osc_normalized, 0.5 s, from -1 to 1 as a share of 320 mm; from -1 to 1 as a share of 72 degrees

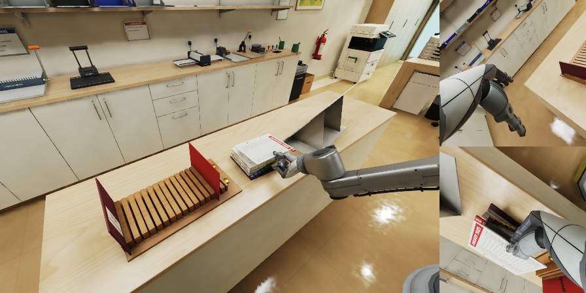R 631 -378 98, 96 25 -9, -8 -2 -100, 0, tips 17 44 134, 18 57 136, 7 49 68, -11 47 60. L 429 499 378, 0 0 -100, -100 -1 0, 104, tips 9 10 133, 25 -112 135, 6 -113 135, -11 -113 131. Base. Head -14 38. Camera 138 -20 587, 76 -19 -62, -24 -97 0

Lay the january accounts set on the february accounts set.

[0.079, 0.018, -0.019, -0.044, 0.009, -0.056, 1.00, 0.000, 0.000, 0.000, 0.000, 0.000, 0.000, 0.000, 0.000, 0.000, 0.000, 0.000, 0.000, 0.001, 0.000, 0.000, 0.000, 0.000, 0.000, -1.00, 0.000, 0.000, 0.000, 0.000, 0.000, 0.000, 0.000, 0.000, 0.000, 0.000, 0.000, 0.000, 0.000, 0.000, 0.000, 0.000, 0.000]
